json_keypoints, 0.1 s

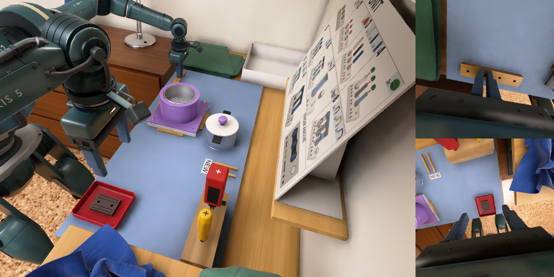R 430 -49 293, 1 1 -100, 2 -100 -1, 76. L 294 639 36, -1 0 -100, 2 -100 0, 8. Base. Camera 663 -300 654, -15 68 -71, 96 28 7
{"right": {"points": [429.2, -50.0, 412.7, 429.6, -1.6, 292.9, 431.1, -97.1, 292.4]}, "left": {"points": [295.5, 638.8, 156.1, 294.7, 625.2, 36.1, 294.3, 653.0, 36.1]}, "base": [0.0, 0.0, 0.000]}

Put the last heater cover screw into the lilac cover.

{"right": {"points": [429.7, -49.3, 412.7, 430.1, -1.0, 292.9, 431.5, -96.6, 292.5]}, "left": {"points": [295.5, 638.6, 156.6, 294.1, 628.8, 36.6, 293.8, 649.2, 36.6]}, "base": [0.0, 0.2, 0.000]}
